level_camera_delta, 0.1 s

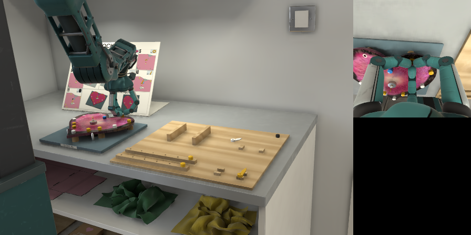R -218 404 1271, 0 100 0, 56 0 -83, 6, tips 0 -11 136, 10 6 137, -10 6 137. Base. Camera 1314, -2 32 95, 100 7 0

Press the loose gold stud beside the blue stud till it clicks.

R500509499499500501494t500504501i495497500m505497500 B500500500
